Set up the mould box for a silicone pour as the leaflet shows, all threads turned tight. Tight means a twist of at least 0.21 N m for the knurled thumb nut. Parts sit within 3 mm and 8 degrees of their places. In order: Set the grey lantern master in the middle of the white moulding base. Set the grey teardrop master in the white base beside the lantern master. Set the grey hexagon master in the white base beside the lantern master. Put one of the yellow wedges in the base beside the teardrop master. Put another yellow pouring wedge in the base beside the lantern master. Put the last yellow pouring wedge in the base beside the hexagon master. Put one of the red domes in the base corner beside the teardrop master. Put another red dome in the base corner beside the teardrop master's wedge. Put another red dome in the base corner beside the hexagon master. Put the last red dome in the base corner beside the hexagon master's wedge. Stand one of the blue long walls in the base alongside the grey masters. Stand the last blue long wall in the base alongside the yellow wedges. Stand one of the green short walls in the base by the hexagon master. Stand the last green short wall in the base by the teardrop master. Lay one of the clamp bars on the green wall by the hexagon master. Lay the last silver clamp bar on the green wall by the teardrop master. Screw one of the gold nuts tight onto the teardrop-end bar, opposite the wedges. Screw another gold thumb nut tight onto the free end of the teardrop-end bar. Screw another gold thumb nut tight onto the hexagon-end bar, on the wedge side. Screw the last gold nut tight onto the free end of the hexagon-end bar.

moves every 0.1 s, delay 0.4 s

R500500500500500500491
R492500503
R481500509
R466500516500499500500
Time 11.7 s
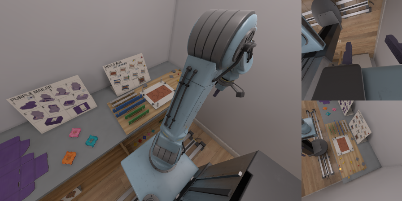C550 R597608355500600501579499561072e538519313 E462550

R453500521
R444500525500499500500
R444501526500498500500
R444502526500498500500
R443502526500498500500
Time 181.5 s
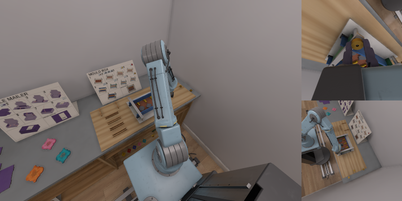C549 R536664394500600501485501401025e505548357 E467549

R501500493500556500500
R500500493500556500500
R499500493500557500500
R497500494500557500500
R496500494500556500500
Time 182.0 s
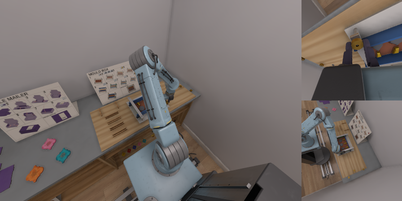C549 R539664392500600501403500477025e492555359 E467549

R496500496500554500500
R496500497500543500500
R497500498500530500510
R498500499500516500508
R499501500500505500500
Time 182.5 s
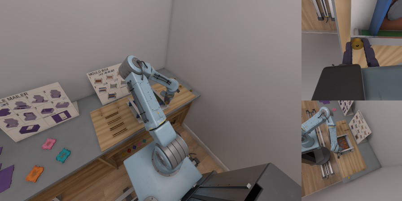C549 R538664389500600501433500575025e478566360 E467549

R500501500
hold
R500500499
R501500497
hold
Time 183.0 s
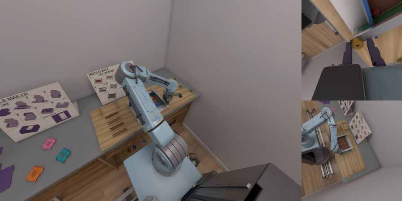C549 R536664388500600501477499597033e472573360 E467549

hold
hold
R503500501500477500500
R506501502500454500500
R507500504500447500500
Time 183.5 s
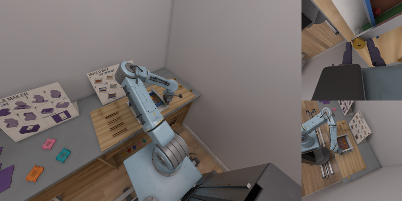C549 R537664387500600501476499597033e472572360 E467549

R505500506500444500500
R504499507500444500500
R503499507500443500500
R501500507500445500500
R499500508500445500500
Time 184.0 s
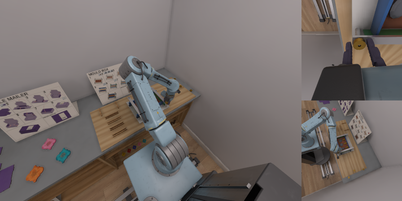C549 R539665388500600501422500563033e479566361 E467549

R497500508500444500500
R496499506500444500500
R495499505500444500500
R494500504500444501500
R493500503499443500500
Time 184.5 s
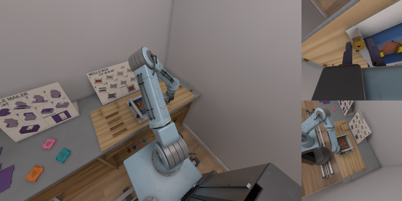C549 R540665392500600501404501471033e493556360 E467549

R493500502500444500500
R492500500500444500500
R493500498500444500500
R493500496500443500500
R494500495500444500500
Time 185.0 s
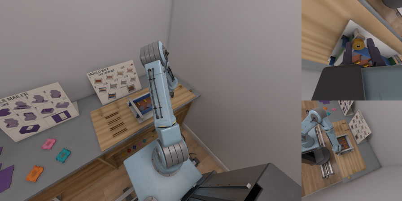C549 R537665395500600501479501402033e505548358 E467549

R495499494500444500500
R496499493500445500500
R498500492500444500500
R500500492500444500500
R502500493500445500500
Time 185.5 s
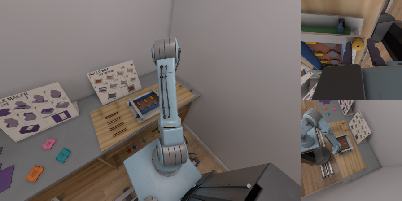C549 R533665393500600501576500436033e517543355 E467549

R503500493500444500500
R504500493500444500500
R506500494500444500500
R507500496500445500500
R508500498500444500500
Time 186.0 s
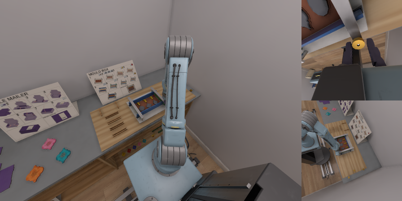C549 R532665389500600500589500545033e528541353 E467549

R508500499500445500500
R508500501500445500500
R507500503500444500500
R506500504500445500500
R503500504500456501500
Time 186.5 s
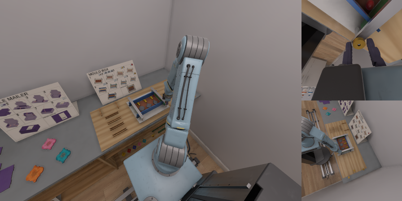C549 R536664387500600500502500600033e541540351 E467549

R501500505500469501500
R500500503500483500500
R499500501500494500486
hold
hold
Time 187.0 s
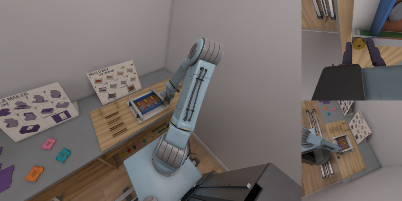C549 R539665388500600500420500560033e554543349 E467549

R501500500
hold
hold
R499500498500524500490
R498501496500548500500
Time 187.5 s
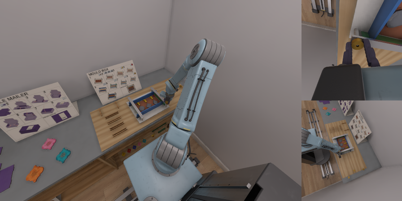C549 R538664389500600500414500552026e555544349 E467549

R496501496500556499500
R495500497499557499500
R495500498499558500500
R495500499499557500500
R495500500499556500500
R496500501499558500500
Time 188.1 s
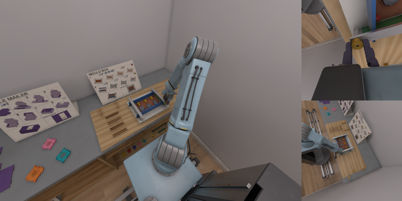C549 R537665388500600501465499594025e549542350 E467549

R496500502499558500500
R497500503499558500500
R498501504499557500500
R499501504499556500500
R501501505499558500500
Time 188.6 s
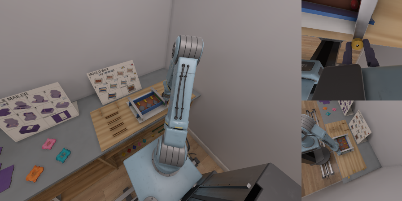C549 R534664389500600501566499575025e536540351 E467549

R502501505499557500500
R503500504499557501500
R504500504500557501500
R505501503500557500500
R506501502500556500500
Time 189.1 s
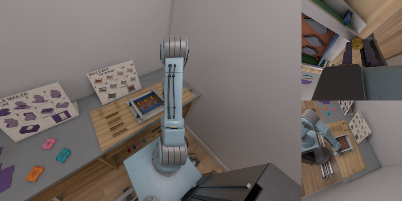C549 R533665391500600501599500488025e524541354 E467549

R506501501500557500500
R507501499500556500500
R507501498500557500500
R507501497499558500500
R506501496499557500500
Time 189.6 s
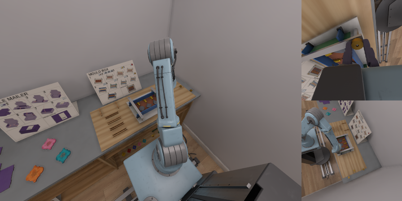C549 R535664394500600501537501407025e513545356 E467549

R505501495500556500500
R504501494500557500500
R503501493500556500500
R502501493499556500500
R500501493499557500500
